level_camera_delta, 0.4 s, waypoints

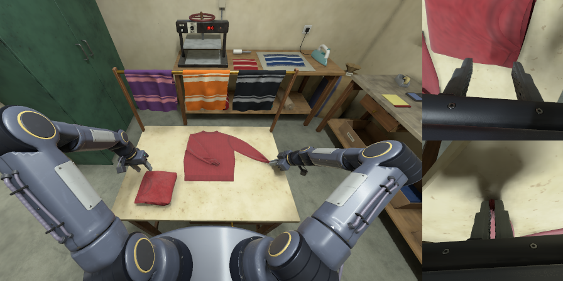R 349 776 482, -41 84 36, -63 3 -78, 6. L -326 678 387, 17 99 0, -99 17 1, 51. Base. Head 0 50. Camera 1600, 0 77 64, 100 0 0

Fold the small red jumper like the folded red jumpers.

R488459501500487479498 L499500500 B500500500 E500500
